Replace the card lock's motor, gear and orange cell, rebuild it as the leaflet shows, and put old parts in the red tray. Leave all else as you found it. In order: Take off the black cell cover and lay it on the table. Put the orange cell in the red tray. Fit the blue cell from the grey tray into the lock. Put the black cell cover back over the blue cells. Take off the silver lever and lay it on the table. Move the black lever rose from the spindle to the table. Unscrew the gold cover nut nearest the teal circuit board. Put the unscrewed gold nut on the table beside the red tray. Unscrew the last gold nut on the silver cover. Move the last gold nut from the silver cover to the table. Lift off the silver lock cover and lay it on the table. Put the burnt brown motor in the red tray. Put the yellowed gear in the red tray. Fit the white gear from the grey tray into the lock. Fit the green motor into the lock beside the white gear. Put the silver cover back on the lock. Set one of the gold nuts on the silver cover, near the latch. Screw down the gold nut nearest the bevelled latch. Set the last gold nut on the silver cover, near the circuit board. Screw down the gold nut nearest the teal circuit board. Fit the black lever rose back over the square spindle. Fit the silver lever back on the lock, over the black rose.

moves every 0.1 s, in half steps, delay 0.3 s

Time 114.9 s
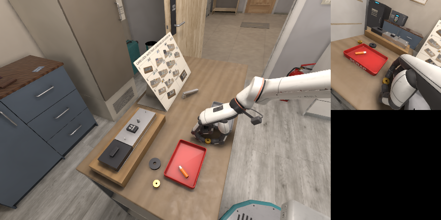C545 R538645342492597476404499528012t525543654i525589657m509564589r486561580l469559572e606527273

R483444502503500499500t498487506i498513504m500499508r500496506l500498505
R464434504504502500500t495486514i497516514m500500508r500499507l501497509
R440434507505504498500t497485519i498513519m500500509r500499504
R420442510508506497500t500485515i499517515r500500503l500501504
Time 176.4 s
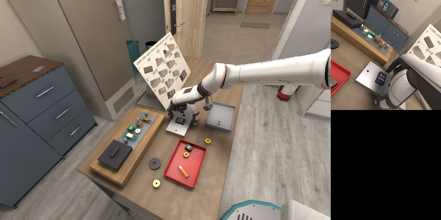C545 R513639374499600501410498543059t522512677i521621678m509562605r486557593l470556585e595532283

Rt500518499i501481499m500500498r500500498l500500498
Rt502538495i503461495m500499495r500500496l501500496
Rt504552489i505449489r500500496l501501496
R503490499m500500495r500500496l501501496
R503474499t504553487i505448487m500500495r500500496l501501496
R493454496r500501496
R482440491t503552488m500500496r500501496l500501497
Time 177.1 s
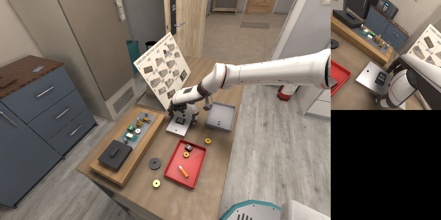C545 R513639374499600501410499543054t522515677i522619678m509561601r486557589l470556581e595532283

R463434485m500500496r500501496l500501497
R441434478
R427438471m500501496r499501497l500501497
R419446469
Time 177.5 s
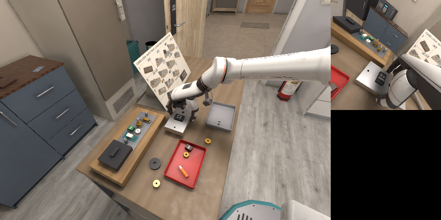C545 R510630373498600501410498543053t522515677i520619678m509561595r486558584l470558576e595531280

R416454467500500500500m500502498r499502498l500501498
R414460466m500502498
R412466465
R411472467r500502499
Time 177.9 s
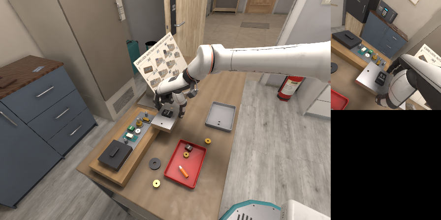C545 R494618367499600501410499543054t522515677i520619678m509562591r486558581l469559573e590532279

R411482467
R419490469
R437504474
R459522483
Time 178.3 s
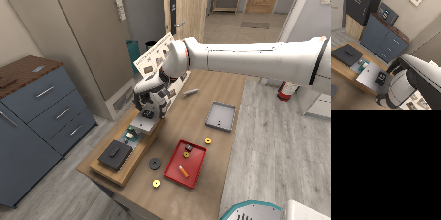C545 R471611360500600500410500543055t522515677i520619678m509564589r486561580l469559572e580536281

R480534491
R493536496
R500524500
hold
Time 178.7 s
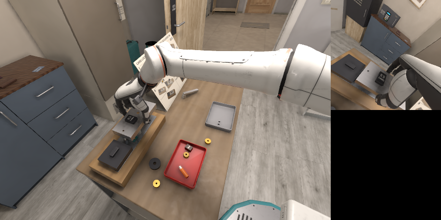C545 R461615356500600501410500543055t522515677i520619678m509564589r486561580l469559572e574540282

R504498500
hold
hold
hold
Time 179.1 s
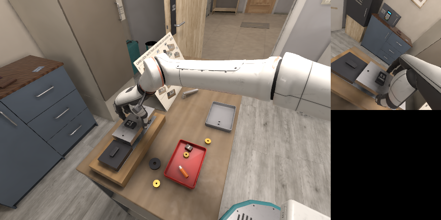C545 R460619356499600501410499543055t522515677i520619678m509564589r486561580l469559572e574540282

hold
R502494501
hold
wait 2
R503498499
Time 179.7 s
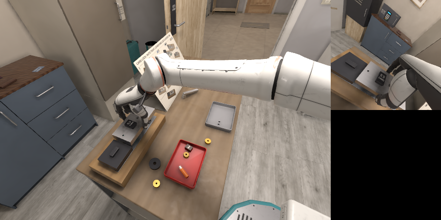C545 R460619356499600501410499543055t522515677i520619678m509564589r486561580l469559572e574540282

R503502499
R503506499t502552487
R503508499
R503510499
R503512499498498499500
R503510499
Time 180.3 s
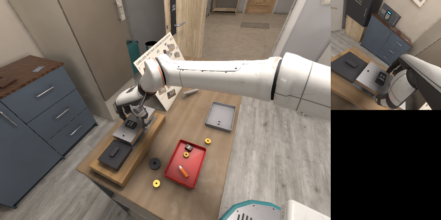C545 R461621356499600501410499543055t521515677i520619678m509564589r486561580l469559572e574540282

R502504501499498502500
R503500499499502502500
R503500499500504500500
R501500498
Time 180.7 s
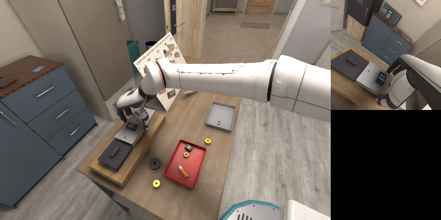C545 R461624356499600500409499542055t521515677i520619678m509564589r486561580l469559572e573541283

R500502500
R502502501500498500500
R503504499
R503504499
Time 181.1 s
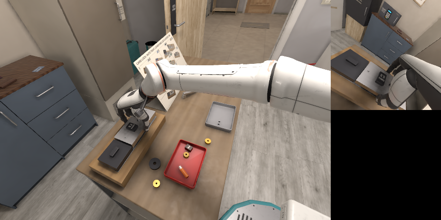C545 R461624356499600500410499544055t520515677i520619678m509564589r486561580l469559572e573541283

R502506501
hold
hold
R503500499t502540493i505460493
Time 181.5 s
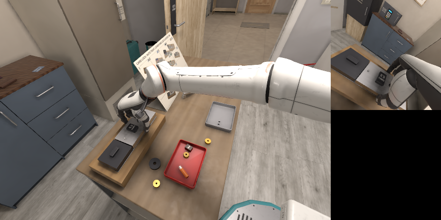C545 R461626356499600500410499543055t521515677i520619678m509564589r486561580l469559572e573541283

Rt500514499i501486499
Rt500499500i500501500
Ri499501500
Rt500499500i500501500
Rt500499500i500501500
Rt500494500i500505500m500499503r500499502l500499502
